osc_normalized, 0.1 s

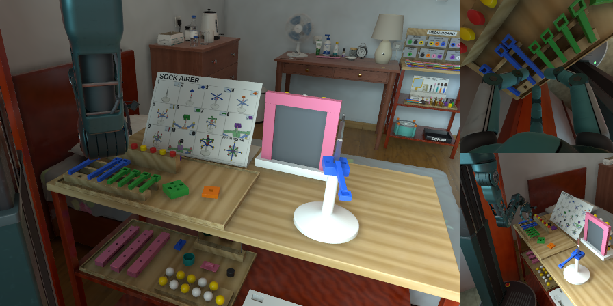R 131 405 902, 3 1 -100, -50 -86 -3, 32, tips 0 -24 152, 21 12 152, -21 12 153. Base. Camera 0 -605 1340, 43 80 -42, 89 -46 3

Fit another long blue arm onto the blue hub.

[-0.090, 0.126, -0.068, -0.009, 0.006, 0.076, 0.57, 0.000, 0.000, 0.000, 0.000, 0.000, 0.000, 0.000, 0.000, 0.000, 0.000, 0.000, 0.000]
